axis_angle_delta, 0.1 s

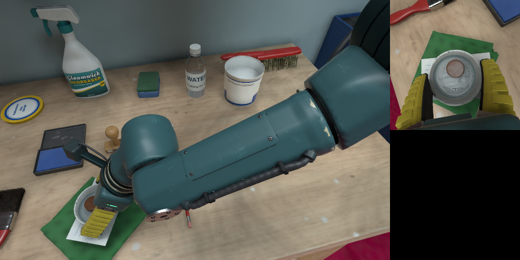R 121 518 56, 14 56 -82, 97 -24 1, 78. Camera -119 372 507, 64 -14 -76, -23 -97 -2

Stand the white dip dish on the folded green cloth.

position: -0.3 0.4 -1.3; rotation: -0.21 0.70 0.69 0.5; gripper: 6.1
